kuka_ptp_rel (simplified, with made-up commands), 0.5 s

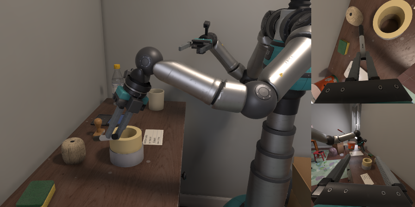R joints 5 24 17 130 -81 75 -40, 355 -93 329, 37 92 -7, 93 -37 1, 80. L joints 45 41 -23 79 -139 86 -46, 557 345 156, 44 5 -90, -73 -56 -39, 16. Torso joints 282. Camera 355 935 477, 13 -93 -35, -99 -14 0

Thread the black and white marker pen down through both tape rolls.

R: PTP_REL {A1 0.07, A2 0.04, A3 0.01, A4 -0.01, A5 0.03, A6 0.00, A7 0.07}
L: PTP_REL {A1 10.85, A2 -1.21, A3 -7.76, A4 -1.20, A5 -1.39, A6 9.68, A7 -15.51}
L: GRIP(0.0)
